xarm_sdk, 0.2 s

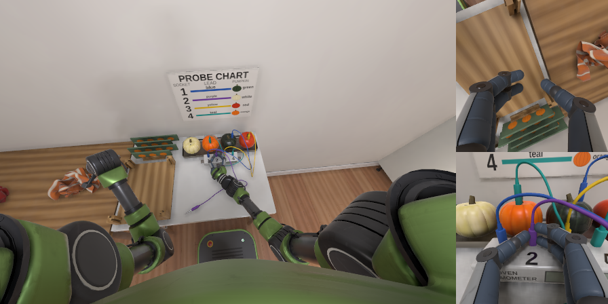R 582 16 914, 100 6 -4, 6 -100 7, 6, tips 0 -11 144, 12 12 146, -12 13 147. L 419 492 1044, 0 20 -98, 45 88 18, 26, tips 0 22 145, 12 -21 147, -12 -21 147. Base. Camera 100 -6 1701, 54 -5 -84, -10 -100 0
right.set_servo_cartesian([582.4, 16.5, 913.6, 120.4, -85.5, 63.0])
right.set_gripper_position(40)
right.move_thumb(0.0, -10.8, 144.1)
right.move_index(11.5, 11.9, 146.3)
right.move_middle(-11.5, 12.5, 146.7)
left.set_servo_cartesian([418.8, 492.3, 1043.8, 169.6, -5.2, 153.9])
left.set_gripper_position(173)
left.move_thumb(0.0, 22.1, 145.3)
left.move_index(11.5, -20.6, 146.8)
left.move_middle(-11.5, -20.6, 146.8)
base.move(0.0, 0.0, 0.0)

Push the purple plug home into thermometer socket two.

right.set_servo_cartesian([582.8, 17.2, 914.3, 125.0, -85.7, 58.4])
right.set_gripper_position(42)
right.move_thumb(0.0, -14.8, 144.7)
right.move_index(11.5, 14.4, 145.8)
right.move_middle(-11.5, 14.5, 146.2)
left.set_servo_cartesian([419.7, 492.5, 1043.8, 169.6, -5.3, 153.9])
left.move_thumb(0.0, 21.6, 146.1)
left.move_index(11.5, -20.9, 146.9)
left.move_middle(-11.5, -20.9, 146.9)
base.move(0.1, 0.1, 0.0)
